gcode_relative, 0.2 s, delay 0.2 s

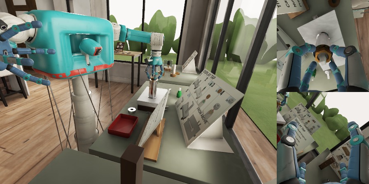R 355 -340 381, 70 71 -7, 71 -70 -4, 126, tips 0 -73 123, 72 0 123, 0 72 123, -72 0 123. L 401 235 207, 0 1 -100, -80 -60 0, 45, tips 0 29 124, 29 0 123, 0 -29 123, -30 0 123. Base. Camera 754 -510 439, -49 79 -38, 84 54 4

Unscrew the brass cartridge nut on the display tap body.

T2 G91 G1 X-0.5 Y-0.3 Z-0.4 A-0.3 B0.4 C-23.2 S43.6
T2 M100 (thumb) 0.0 -2.5 0.0
T2 M100 (index) -2.4 0.0 0.0
T2 M100 (middle) 0.0 2.4 0.0
T2 M100 (ring) 1.7 0.0 0.5
